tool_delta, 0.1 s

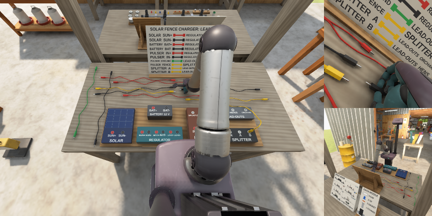R 162 798 568, 0 100 1, 0 -1 100, 0, tips 18 35 104, 19 58 106, 7 44 71, -9 41 63, -21 39 57. Base. Head 0 62. Camera 1642, 0 88 47, 100 0 0

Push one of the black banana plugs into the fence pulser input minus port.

R500499488500500500499t503522488i504479487m500500497r499500498l500500498 B500500500
